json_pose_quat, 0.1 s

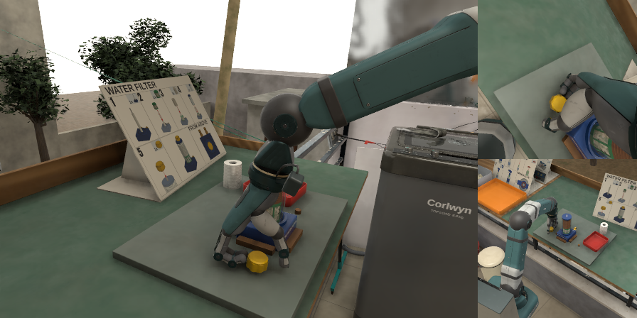R 562 68 26, -41 -4 -91, 91 10 -41, 46, tips 15 14 124, 23 73 95, 4 76 99. Base. Camera 477 495 351, 28 -90 -32, -95 -31 4
{"arm": {"position": [0.562, 0.068, 0.026], "rotation": [0.141, -0.653, -0.727, 0.158], "gripper": 0.046, "thumb": [0.015, 0.014, 0.124], "index": [0.023, 0.073, 0.095], "middle": [0.004, 0.076, 0.099]}, "base": [0.000, 0.000, 0.000]}

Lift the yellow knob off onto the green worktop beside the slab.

{"arm": {"position": [0.564, 0.069, 0.030], "rotation": [0.143, -0.653, -0.726, 0.161], "thumb": [0.015, 0.014, 0.125], "index": [0.023, 0.074, 0.095], "middle": [0.004, 0.076, 0.100]}}
